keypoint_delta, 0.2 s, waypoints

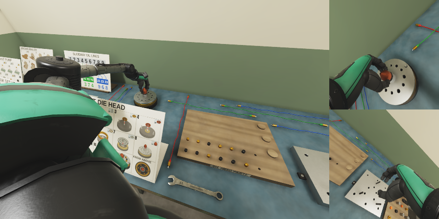R 625 251 138, 1 100 1, 24 -1 97, 31, tips 15 23 124, 24 70 125, 6 70 125, -10 40 66, -21 39 60. L -145 453 712, -1 100 0, -44 0 -90, 26, tips 14 -27 124, 23 -67 125, 6 -68 125, -10 -43 55, -22 -42 51. Base. Head 43 40. Camera 558, -1 66 75, 100 2 0

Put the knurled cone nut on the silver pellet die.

R500500500499500495501500504t500500499r500500500l500500500 L500501499499501517501501479t502482495i498511497m500510497r500500500l500500500 B500500500
